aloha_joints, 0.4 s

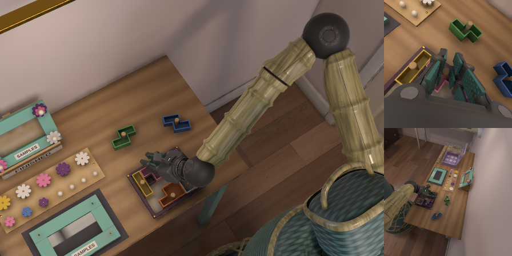R joints 119 1 67 128 54 60 109, 507 263 61, 54 38 -75, 58 -82 0, 16. Torso joints 506. Camera 19 475 1532, 34 -23 -91, -37 -92 10
[2.079, 0.026, 1.173, 2.235, 0.936, 1.050, 1.896, 0.14, 0.506]

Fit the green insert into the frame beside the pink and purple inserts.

[2.086, 0.029, 1.179, 2.235, 0.946, 1.048, 1.891, 0.24, 0.507]
